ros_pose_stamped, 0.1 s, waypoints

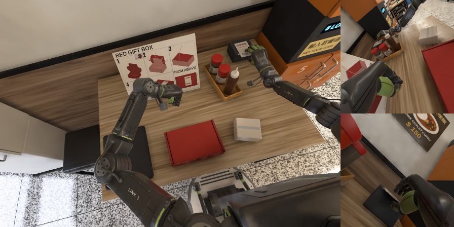R 739 -312 81, 86 -3 -51, 51 14 85, 25, tips 15 27 124, 21 67 125, 4 67 125, -12 67 122, -27 69 109. L 511 172 143, -9 -3 -100, -32 95 0, 0, tips 13 -42 123, 22 -50 125, 4 -51 125, -13 -51 122, -27 -53 110. Base. Camera 160 216 796, 43 0 -90, -24 -97 -11
right_pose: {position: {x: 0.7389, y: -0.3118, z: 0.0814}, orientation: {x: 0.575, y: 0.650, z: 0.318, w: 0.381}}
right_gripper: {position: 0.0246}
right_thumb: {thumb_x: 0.0152, thumb_y: 0.0272, thumb_z: 0.1243}
right_index: {index_x: 0.0211, index_y: 0.0667, index_z: 0.1254}
right_middle: {middle_x: 0.0041, middle_y: 0.0668, middle_z: 0.1252}
right_ring: {ring_x: -0.0125, ring_y: 0.0669, ring_z: 0.1217}
right_little: {little_x: -0.0271, little_y: 0.0694, little_z: 0.1093}
left_pose: {position: {x: 0.5111, y: 0.1718, z: 0.1431}, orientation: {x: 0.160, y: -0.986, z: 0.007, w: 0.048}}
left_gripper: {position: 0.0000}
left_thumb: {thumb_x: 0.0130, thumb_y: -0.0419, thumb_z: 0.1231}
left_index: {index_x: 0.0218, index_y: -0.0496, index_z: 0.1253}
left_middle: {middle_x: 0.0039, middle_y: -0.0510, middle_z: 0.1249}
left_ring: {ring_x: -0.0128, ring_y: -0.0509, ring_z: 0.1216}
left_little: {little_x: -0.0275, little_y: -0.0534, little_z: 0.1097}
base: {forward: 0.0000, left: 0.0000, turn_left: 0.000}

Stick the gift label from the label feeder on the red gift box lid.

right_pose: {position: {x: 0.7421, y: -0.3115, z: 0.0813}, orientation: {x: 0.579, y: 0.647, z: 0.315, w: 0.383}}
right_gripper: {position: 0.0251}
right_thumb: {thumb_x: 0.0151, thumb_y: 0.0255, thumb_z: 0.1243}
right_index: {index_x: 0.0211, index_y: 0.0685, index_z: 0.1250}
right_middle: {middle_x: 0.0040, middle_y: 0.0665, middle_z: 0.1252}
right_ring: {ring_x: -0.0125, ring_y: 0.0676, ring_z: 0.1217}
right_little: {little_x: -0.0272, little_y: 0.0699, little_z: 0.1093}
left_pose: {position: {x: 0.5106, y: 0.1715, z: 0.1434}, orientation: {x: 0.164, y: -0.985, z: 0.006, w: 0.049}}
left_thumb: {thumb_x: 0.0133, thumb_y: -0.0446, thumb_z: 0.1223}
left_index: {index_x: 0.0226, index_y: -0.0514, index_z: 0.1258}
left_middle: {middle_x: 0.0039, middle_y: -0.0504, middle_z: 0.1244}
left_ring: {ring_x: -0.0128, ring_y: -0.0514, ring_z: 0.1216}
left_little: {little_x: -0.0274, little_y: -0.0539, little_z: 0.1097}
base: {forward: -0.0002, left: 0.0002, turn_left: 0.000}
